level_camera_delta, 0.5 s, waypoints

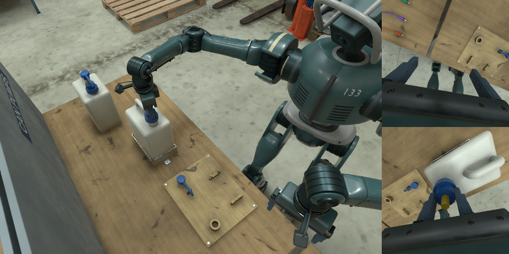R -190 693 627, -1 100 0, -35 0 94, 38. L 223 638 193, 0 100 0, -74 0 67, 110. Base. Camera 1718, -4 78 62, 100 5 0

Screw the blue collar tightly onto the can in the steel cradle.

R500507500500457499490 L499500500 B500500500
